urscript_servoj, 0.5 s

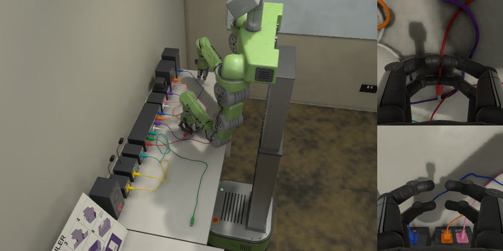R joints 50 -5 43 68 131 133 -9, 356 -521 925, 0 0 -100, -1 100 0, 14, tips 19 -15 131, 18 15 131, -18 15 131, -18 -15 131. L joints -46 6 2 94 135 127 161, 347 -78 854, 0 0 -100, -94 34 0, 0, tips 18 8 131, 18 -6 132, -18 -8 130, -18 8 130. Torso joints 821. Base. Camera -31 1261 2249, 20 -69 -70, -97 -24 -4
servoj([0.8670, -0.0821, 0.7459, 1.1808, 2.2853, 2.3252, -0.1612]) # right
rq_move(226) # right
set_thumb([0.019, -0.015, 0.131]) # right
set_index([0.018, 0.015, 0.131]) # right
set_middle([-0.018, 0.015, 0.131]) # right
set_ring([-0.018, -0.015, 0.131]) # right
servoj([-0.8011, 0.1036, 0.0272, 1.6471, 2.3510, 2.2225, 2.8016]) # left
rq_move(255) # left
set_thumb([0.018, 0.008, 0.131]) # left
set_index([0.018, -0.006, 0.132]) # left
set_middle([-0.018, -0.008, 0.130]) # left
set_ring([-0.018, 0.008, 0.130]) # left
set_torso([0.821])
set_base([0.000, 0.000, 0.0000])

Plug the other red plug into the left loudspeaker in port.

rq_move(225) # right
set_thumb([0.019, -0.015, 0.130]) # right
set_index([0.018, 0.015, 0.130]) # right
set_middle([-0.018, 0.015, 0.130]) # right
set_ring([-0.018, -0.015, 0.130]) # right
servoj([-0.8008, 0.0888, 0.0673, 1.6837, 2.2802, 2.3298, 2.7301]) # left
set_thumb([0.018, -0.001, 0.125]) # left
set_index([0.018, 0.008, 0.122]) # left
set_middle([-0.018, 0.003, 0.123]) # left
set_ring([-0.018, -0.003, 0.123]) # left
set_base([0.000, 0.000, -0.0001])
